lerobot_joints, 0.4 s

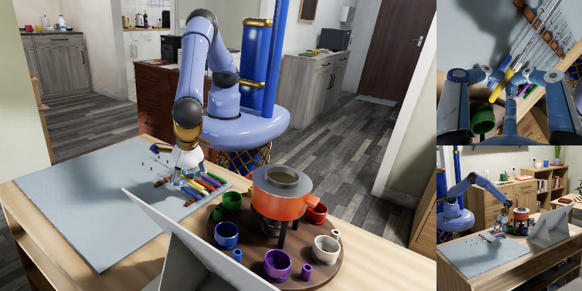R joints -17 49 15 84 -17 68 -148, 485 191 68, -22 -22 -95, -97 -9 25, 6, tips 0 -16 132, 8 6 130, -4 5 131. Torso joints 462. Base. Camera 1001 690 531, -72 -54 -44, -62 78 6
{"j1.pos": -17.3, "j2.pos": 48.5, "j3.pos": 15.2, "j4.pos": 83.7, "j5.pos": -17.5, "j6.pos": 67.9, "j7.pos": -147.9, "grip.pos": 4, "thumb_x.pos": 0.0, "thumb_y.pos": -16.2, "thumb_z.pos": 131.5, "index_x.pos": 8.2, "index_y.pos": 5.8, "index_z.pos": 130.3, "middle_x.pos": -3.5, "middle_y.pos": 5.4, "middle_z.pos": 131.0, "t1.pos": 461.9, "forward.pos": 0.0, "left.pos": 0.0, "turn_left.pos": 0.0}

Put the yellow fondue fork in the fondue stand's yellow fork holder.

{"j1.pos": -29.4, "j2.pos": 47.3, "j3.pos": 11.6, "j4.pos": 85.2, "j5.pos": -28.4, "j6.pos": 73.9, "j7.pos": -142.1, "grip.pos": 0, "thumb_x.pos": 0.0, "thumb_y.pos": -3.3, "thumb_z.pos": 123.9, "index_x.pos": -4.3, "index_y.pos": -3.0, "index_z.pos": 118.7, "middle_x.pos": 9.9, "middle_y.pos": -5.8, "middle_z.pos": 116.8, "t1.pos": 461.9, "forward.pos": 0.0, "left.pos": 0.0, "turn_left.pos": 0.0}
